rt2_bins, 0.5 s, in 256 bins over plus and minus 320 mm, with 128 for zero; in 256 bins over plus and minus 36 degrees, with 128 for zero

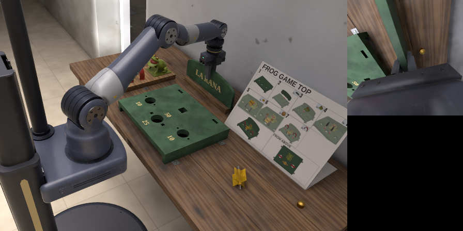R 698 142 108, 0 0 -100, 100 -1 0, 14. Base. Camera -185 -812 832, 47 65 -60, 83 -55 7

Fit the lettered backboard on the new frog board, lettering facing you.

0 128 128 138 128 128 128 255 128 128 128
